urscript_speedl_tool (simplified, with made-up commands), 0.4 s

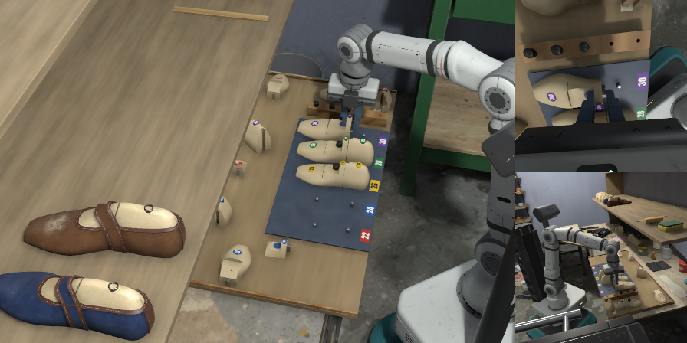R 228 1226 1428, 3 100 0, 97 -3 -25, 17. Base. Camera 1293, 0 70 72, 100 0 0

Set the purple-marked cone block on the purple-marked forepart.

speedl(in_tool([0.000, 0.000, 0.002, 0.00, 0.00, 0.00]), a=5)
rq_move(180)
set_base([0.000, 0.000, 0.000])
